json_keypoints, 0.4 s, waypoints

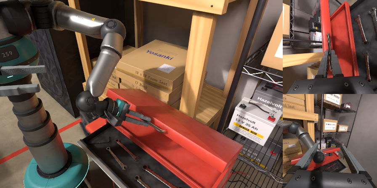R 384 -9 1144, 53 84 -7, 85 -53 2, 80. L 485 258 881, 43 70 -57, 0 -63 -77, 10. Camera 828 -111 1376, -57 57 -59, 72 70 -1
{"right": {"points": [319.6, -110.0, 1152.2, 341.3, 17.8, 1142.8, 425.9, -35.5, 1144.7]}, "left": {"points": [433.6, 173.9, 949.2, 485.4, 248.1, 869.0, 485.3, 267.1, 892.2]}}

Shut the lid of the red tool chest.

{"right": {"points": [319.5, -109.9, 1152.3, 341.0, 18.0, 1143.0, 425.6, -35.3, 1144.8]}, "left": {"points": [432.3, 137.4, 871.6, 484.0, 223.0, 804.5, 484.2, 233.8, 821.3]}}
